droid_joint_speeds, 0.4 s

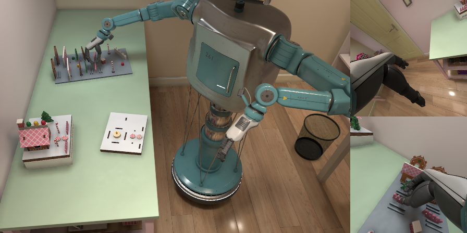R joints -25 57 29 59 101 -40 -22, 295 -691 72, 19 28 -94, 82 -57 0, 15, tips 15 32 124, 21 62 126, 4 62 126. L joints 119 78 -113 137 60 -68 65, 412 294 313, 0 0 -100, -100 0 0, 96, tips 15 12 123, 21 -106 124, 4 -106 125. Torso joints 377. Base. Camera 1052 567 1162, -52 -44 -73, -69 73 6

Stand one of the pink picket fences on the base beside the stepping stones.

[0.34, -0.11, -0.16, -0.32, 0.01, -0.03, -0.30, 0.85, 0.000, 0.000, 0.000, 0.000, 0.000, 0.000, 0.000, 0.000, 0.000, 0.00, 0.00, 0.00, 0.00, 0.00, 0.00, 0.00, 0.00, 0.000, 0.000, 0.000, 0.000, 0.000, 0.000, 0.000, 0.000, 0.000, 0.000, 0.000, 0.000, 0.000]
